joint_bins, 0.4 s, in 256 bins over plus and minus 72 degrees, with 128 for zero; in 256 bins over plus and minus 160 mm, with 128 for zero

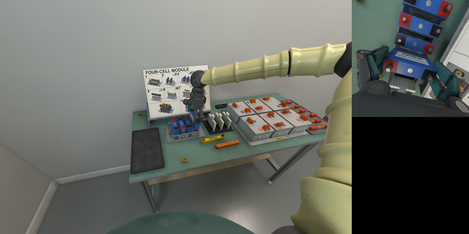R joints 126 44 49 111 -70 -69 -40, 698 -219 130, 0 0 -100, 100 7 0, 100. Torso joints 620. Base. Camera 134 -15 627, 75 -12 -65, -16 -99 0

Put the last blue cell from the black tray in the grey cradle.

127 128 126 129 125 130 129 200 128 128 128 128
